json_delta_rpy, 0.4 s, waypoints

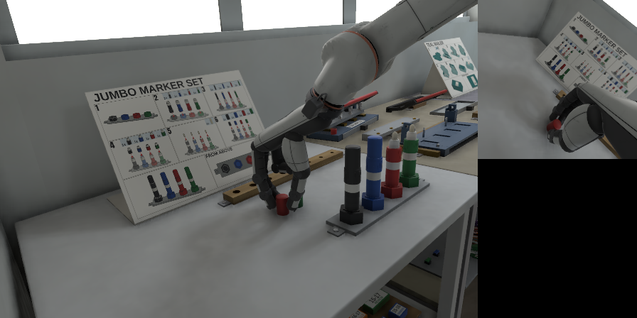R 561 255 881, 0 0 -100, 91 42 0, 18, tips 21 46 177, 34 85 179, 9 85 178, -14 57 94, -30 55 84. Base. Camera 60 553 1167, 87 -37 -32, -42 -90 -10

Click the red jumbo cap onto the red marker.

{"arm": {"position": {"x": 0.0, "y": 0.0, "z": -0.6}, "grip": 0.00, "thumb": {"thumb_x": 3.1, "thumb_y": 26.7, "thumb_z": -8.9}, "index": {"index_x": -2.7, "index_y": -14.3, "index_z": -5.0}, "middle": {"middle_x": 0.0, "middle_y": -10.6, "middle_z": -4.8}, "ring": {"ring_x": 0.0, "ring_y": 0.5, "ring_z": -4.0}, "little": {"little_x": 1.0, "little_y": 1.0, "little_z": -3.5}}, "base": {"forward": 0.1, "left": 0.1, "turn_left": 0.0}}
